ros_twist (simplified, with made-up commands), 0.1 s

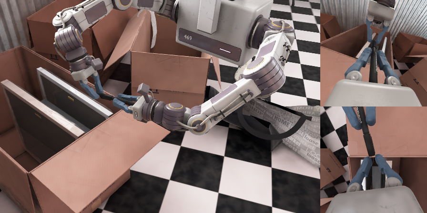R 511 -135 568, -9 43 -90, 98 21 1, 8. L 493 -53 570, 21 -98 -6, -98 -21 0, 10. Camera 977 451 1106, -63 -46 -63, -61 79 4

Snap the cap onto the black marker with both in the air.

right_twist: {linear: {x: -0.009, y: 0.020, z: 0.000}, angular: {x: 0.00, y: 0.00, z: 0.00}}
right_gripper: {position: 0.009}
left_twist: {linear: {x: 0.000, y: 0.000, z: 0.000}, angular: {x: 0.00, y: 0.00, z: 0.00}}
left_gripper: {position: 0.000}
